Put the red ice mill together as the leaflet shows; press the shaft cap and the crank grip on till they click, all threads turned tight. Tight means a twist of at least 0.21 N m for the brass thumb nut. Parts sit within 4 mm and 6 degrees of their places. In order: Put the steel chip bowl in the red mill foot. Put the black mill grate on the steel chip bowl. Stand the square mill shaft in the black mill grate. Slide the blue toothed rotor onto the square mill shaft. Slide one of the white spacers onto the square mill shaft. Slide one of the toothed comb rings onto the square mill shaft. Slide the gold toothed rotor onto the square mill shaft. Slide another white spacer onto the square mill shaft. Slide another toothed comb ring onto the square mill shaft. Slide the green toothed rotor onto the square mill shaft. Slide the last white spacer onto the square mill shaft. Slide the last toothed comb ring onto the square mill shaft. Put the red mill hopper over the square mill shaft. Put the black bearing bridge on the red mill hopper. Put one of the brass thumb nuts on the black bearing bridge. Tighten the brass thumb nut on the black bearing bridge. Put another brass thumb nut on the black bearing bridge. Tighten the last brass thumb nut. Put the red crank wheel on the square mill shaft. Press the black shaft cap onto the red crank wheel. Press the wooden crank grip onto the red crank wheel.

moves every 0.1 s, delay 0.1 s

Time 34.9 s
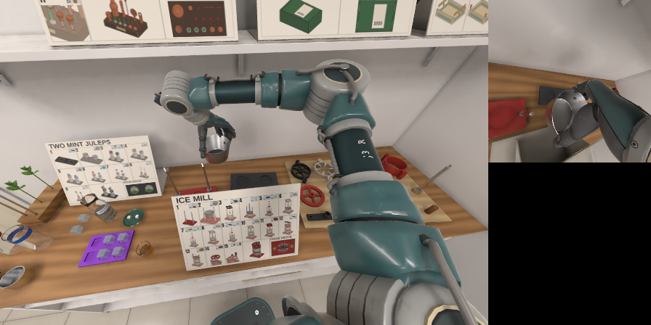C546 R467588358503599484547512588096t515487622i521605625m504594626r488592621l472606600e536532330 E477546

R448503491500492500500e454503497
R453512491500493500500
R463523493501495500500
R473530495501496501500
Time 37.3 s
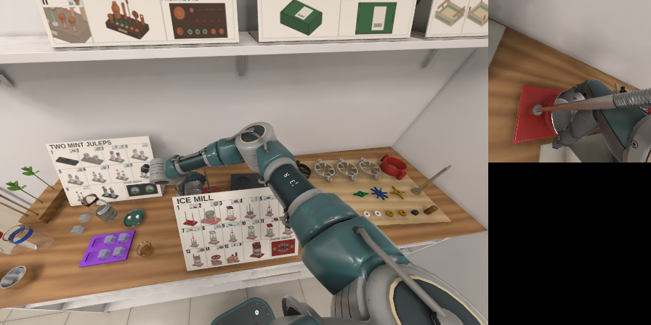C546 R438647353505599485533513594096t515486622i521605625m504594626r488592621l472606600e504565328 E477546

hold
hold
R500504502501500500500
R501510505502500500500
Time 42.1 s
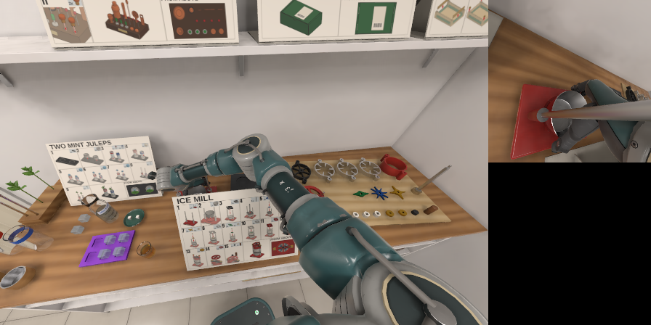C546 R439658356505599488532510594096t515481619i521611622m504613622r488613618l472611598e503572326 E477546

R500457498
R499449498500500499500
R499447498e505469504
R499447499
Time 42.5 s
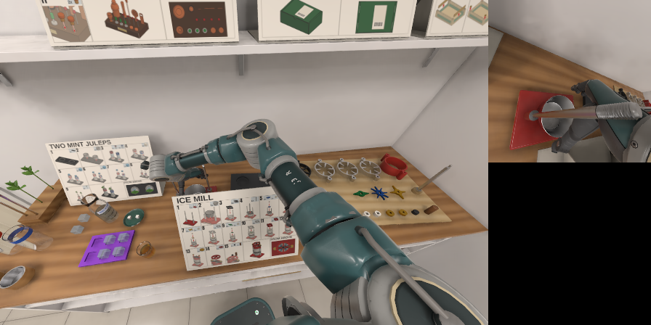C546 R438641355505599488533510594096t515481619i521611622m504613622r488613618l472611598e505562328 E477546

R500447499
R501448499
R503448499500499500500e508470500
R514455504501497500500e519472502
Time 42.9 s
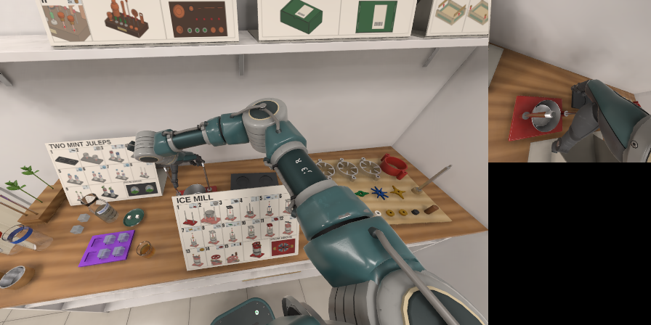C546 R439620355505599488533510594096t515481619i521611622m504613622r488613618l472611598e508549330 E477546

R531467510501494500500
R546481516501492501500
R553492519501491501500
R554497520501491501500e559497501
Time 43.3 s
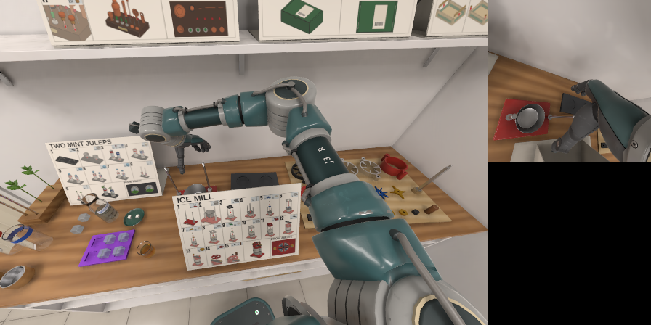C546 R450605360505599489526509596096t515481619i521611622m504613622r488613618l472611598e522540332 E477546

R554499519501490501500e559499497
R554498518502490501500e558500493
R555499517502490501500e558503489
R555499517502491501500e557505485
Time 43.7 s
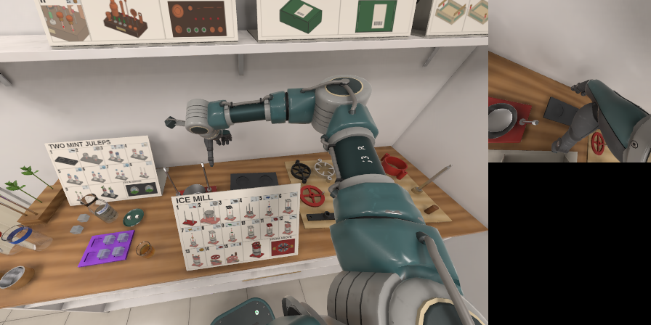C546 R472605368505600492512507599096t515481619i521611622m504613622r488613618l472611598e547539331 E477546

R555499518501490501500e556507481
R554498517501490501500e553508478
R554498516501490501500e548507476
R547498514502492501500
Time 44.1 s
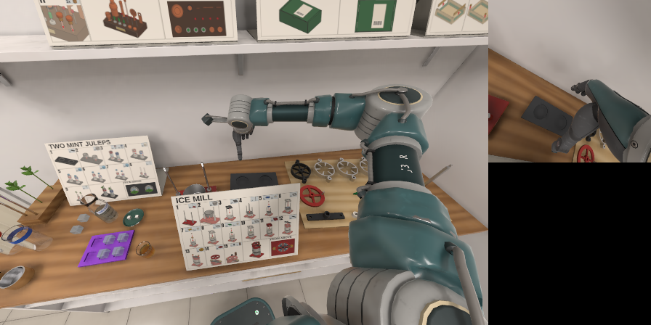C546 R494605376504600494497506600096t515481619i521611622m504613622r488613618l472611598e569542323 E477546

R537499510501494501500
R522499506501496501500
R509499502
hold
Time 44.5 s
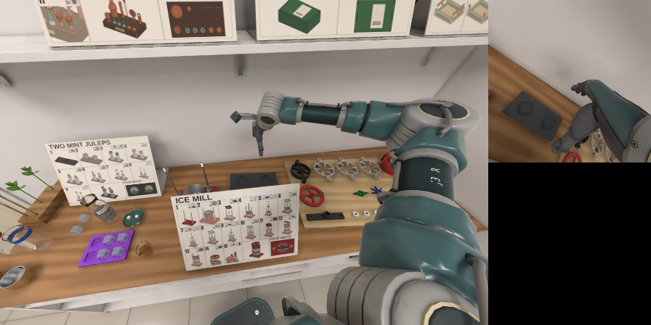C546 R509604381503600496488505599096t515481619i521611622m504613622r488613618l472611598e582544316 E477546

hold
hold
hold
R500500499
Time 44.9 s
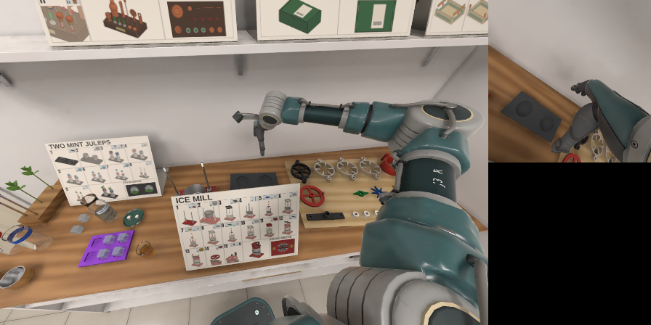C546 R510604381503600496487504599096t515481619i521611622m504613622r488613618l472611598e583544316 E477546

R500504499e500504500
R499512498e500512500
R499520498e500519500
R499526498e499524501
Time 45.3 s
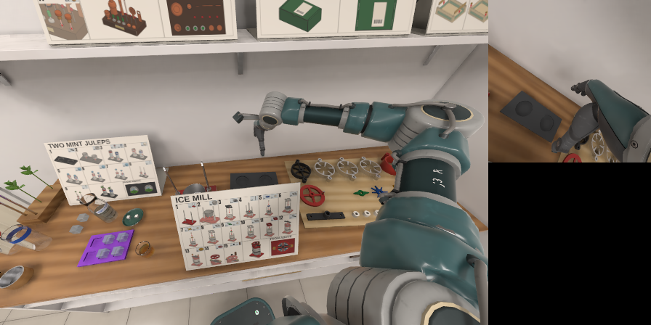C546 R510605381503600496487504599096t515481619i521611622m504613622r488613618l472611598e583544316 E477546

R500525499e500523500
R499523499e500523500
R499521499e500523500
R499519498e500523500
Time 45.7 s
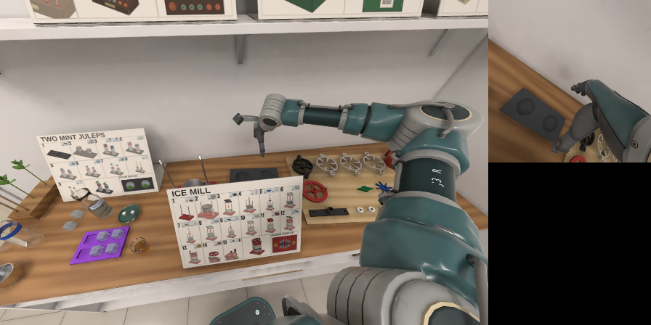C546 R510606381503600496487504599096t515481619i521611622m504613622r488613618l472611598e583545316 E477546

R500514498e501521499
hold
hold
hold
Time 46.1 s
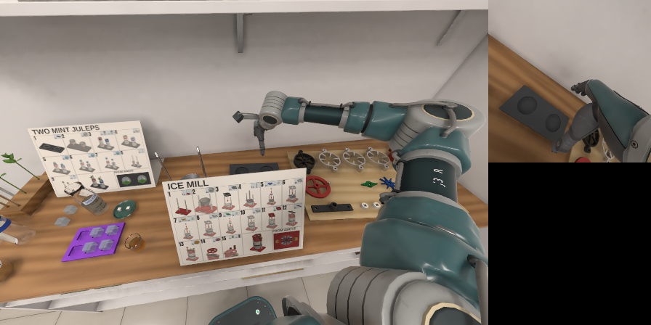C547 R510604381503600496487504599096t515481619i521611622m504613622r488613618l472611598e583544315 E477546

hold
hold
hold
Rt500501501i499502499m500491501r500498501
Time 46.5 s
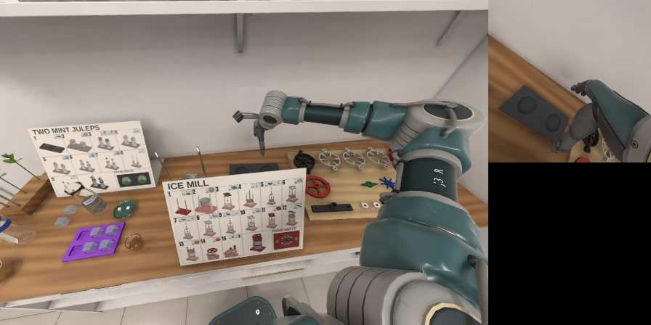C546 R510604381503600496487504599096t515481619i521611622m504613622r488613618l472611598e583544316 E477546

Rt500503502i497499500m500464497r499480502l501490506
Rt500505503i496496501m500443477r501442488l503459508
Rt500506503i496496502m502445458r502432458l506434487
Rm503469462r502454449l506442459
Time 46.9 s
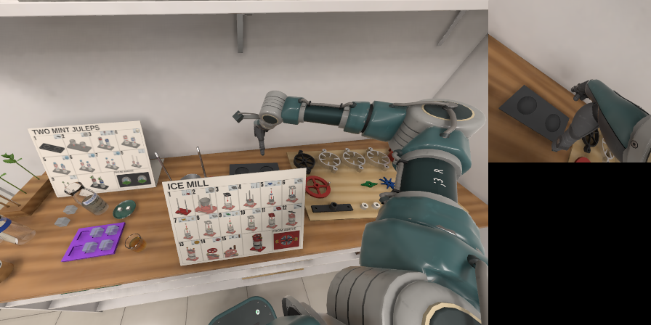C546 R510604381503600496487504599092t515483621i518607623m503575617r487586619l473595606e583544316 E477546

Rm502489476r501485466l503472457
Rl501496474
Rm500499495r501500498l500501491
Rr501500498l500501497
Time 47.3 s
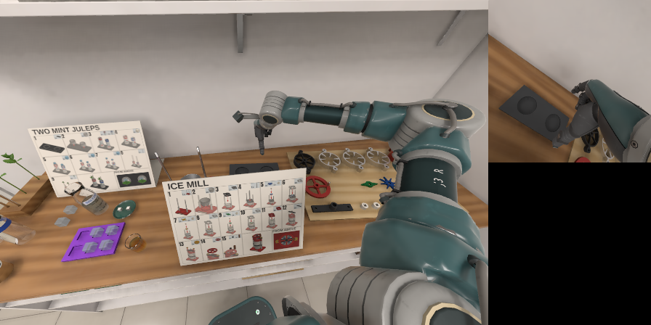C546 R510604381503600496487504599072t515488623i516605623m506544577r489540571l478539563e583544316 E477546

Rl501500499
Rr500500496
hold
Rr500500498
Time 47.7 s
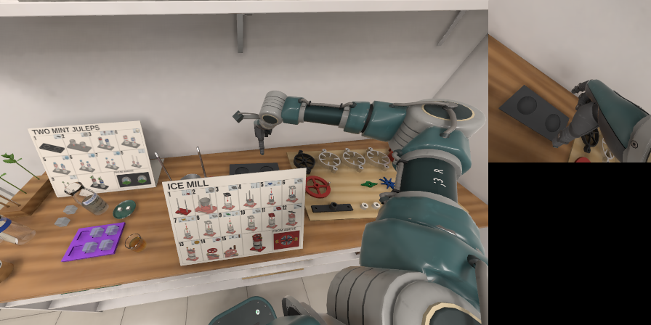C546 R510604381503600496487504599072t515488623i516606623m506543574r490540568l479539560e583544316 E477546

hold
hold
hold
hold
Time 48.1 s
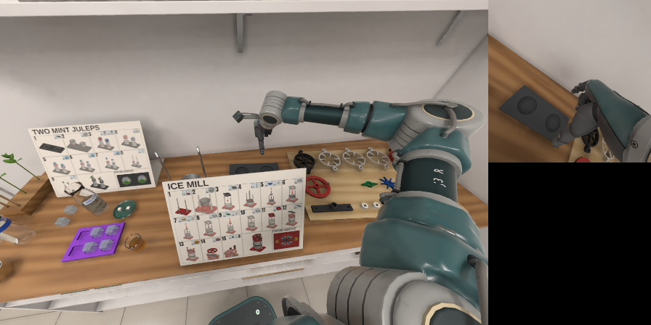C546 R510604381503600496487504599072t515488623i516606623m506543574r490540566l479539560e583544316 E477546

hold
hold
hold
hold
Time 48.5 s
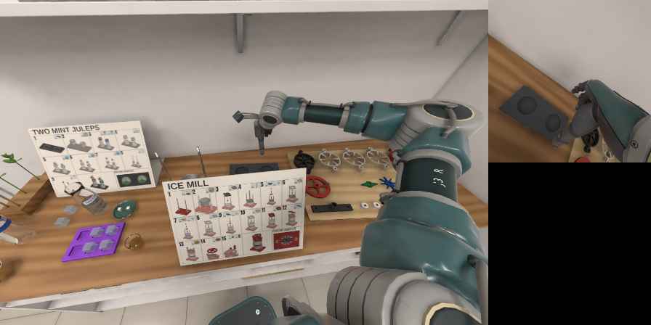C546 R510604381503600496487504599072t515488623i516606623m506543574r490540566l479539560e583544316 E477546

hold
hold
hold
hold
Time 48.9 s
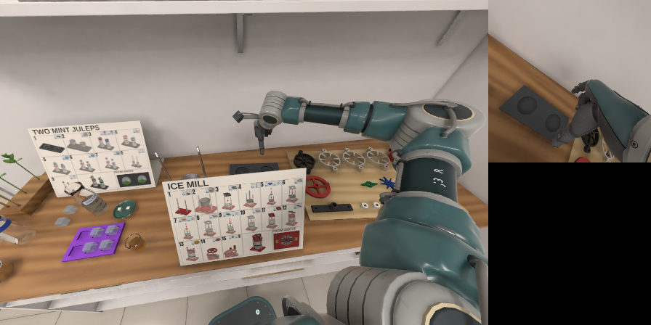C546 R510604381503600496487504599072t515488623i516606623m506543574r490540566l479539560e583544316 E477546

hold
hold
hold
hold
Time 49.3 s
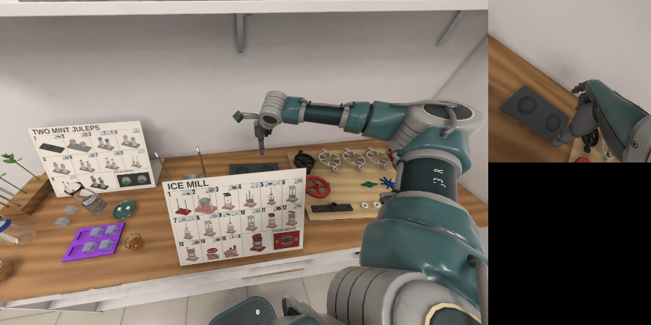C546 R510604381503600496487504599072t515488623i516606623m506543574r490540566l479539560e583544316 E477546

hold
hold
hold
R499490498t500503501i499489502
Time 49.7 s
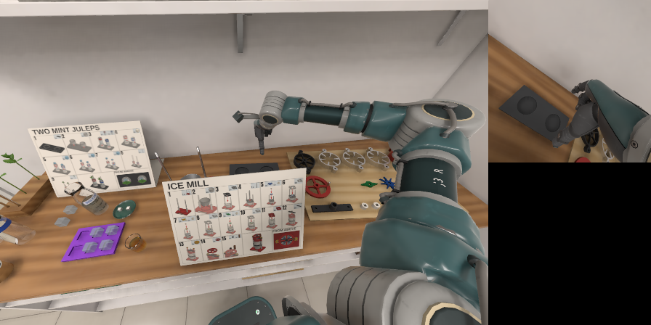C546 R510604381503600496487504599072t515488623i516606623m506543574r490540566l479539560e583544316 E477546

R501478498t500509501i499484502
R508465501500498500500t500511501i500483501
R516459504500496500500t500512500i500487500
R527459508500494501500t500511500i500488500
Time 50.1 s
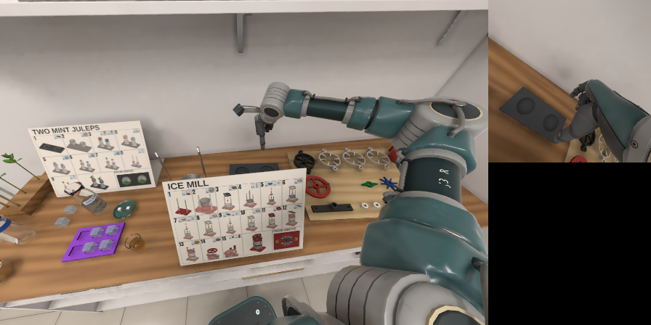C546 R512597381503600496486504599055t515496625i515590625m506543574r490540566l479539560e584542314 E477546

R536464511500492502500t500512500i500487500
R545474514501490502500t500513500i500495500
R550486516501489502500t500511500i500495500e519506482
R551500516501489501500t500501500i500499500e516507484
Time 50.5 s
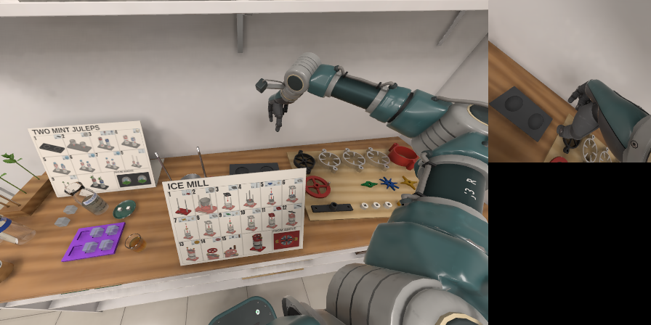C546 R525582386501600497476503597034t515511624i515576625m506543574r490540566l479539560e591543308 E477546

R551510516501489502500t500503500i501491499m500500499r500500499l500500499
R549519514501490502500t500501500i500498500m500501500r499500500
R547526513500490502500t500505500m500500501
R542533511500491501500t500502500i500501500m500500501
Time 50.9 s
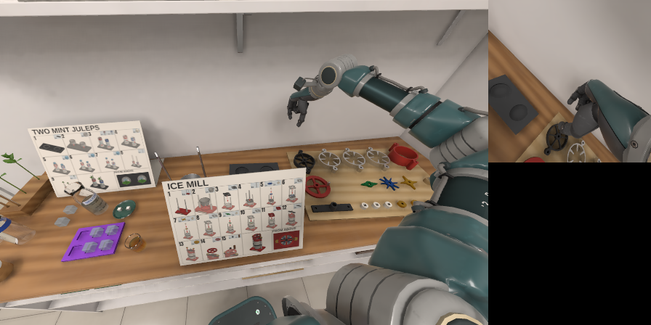C546 R546585393499600497461502592026t515516624i516571625m506543574r490540566l479539559e597546302 E477546

R538538509501492501500t501510498i501491498m500500498r500500499l500500499
R533543507501493501500t500502500i500501500m500500499r501500500l500500501
R529545506501494501500l500500501
R523545504500495501500m500500501r500500501
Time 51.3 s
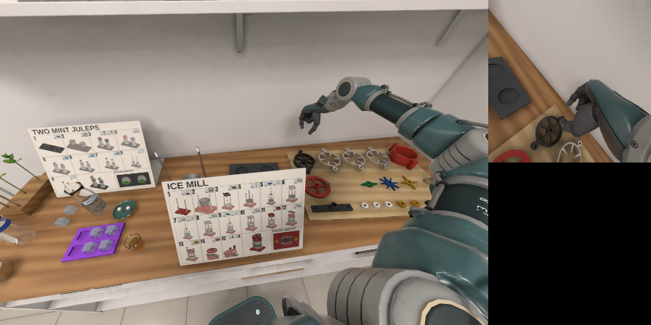C546 R562601398497600497451501587018t516523624i516568624m506544573r490540565l478539559e599551300 E477546

R518543503500496501500e494508509
R512540501501497500500e494507509
R508537500501498500500
R504534498
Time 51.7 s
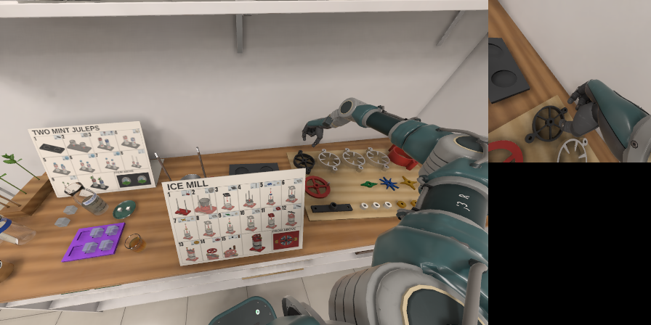C546 R570619400496600497445500584023t515520624i515573625m506544574r490540566l478539560e596554303 E477546

R502532498
R500529497
R500527497500500500500
R499525497
